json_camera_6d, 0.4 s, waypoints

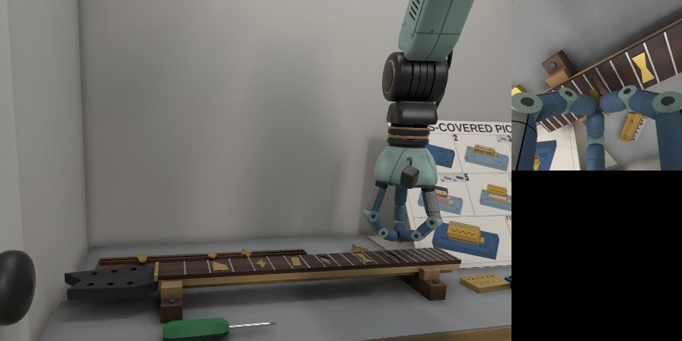R 228 109 610, -3 99 16, -67 -14 73, 6, tips 0 -10 132, 11 6 134, -10 4 133. Base. Camera 1157, 3 -99 -16
{"arm": {"position": [0.228, 0.109, 0.610], "rotation": [-0.738, 0.088, -0.669, -0.674, -0.136, 0.726], "gripper": 0.006, "thumb": [0.000, -0.010, 0.132], "index": [0.011, 0.006, 0.134], "middle": [-0.010, 0.004, 0.133]}, "base": [0.000, 0.000, 0.000]}

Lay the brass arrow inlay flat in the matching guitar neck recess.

{"arm": {"position": [0.227, 0.131, 0.614], "rotation": [-0.750, 0.086, -0.656, -0.661, -0.138, 0.738], "gripper": 0.000, "thumb": [0.000, -0.010, 0.133], "index": [0.007, 0.004, 0.132], "middle": [-0.007, 0.004, 0.132]}, "base": [0.000, 0.000, 0.000]}
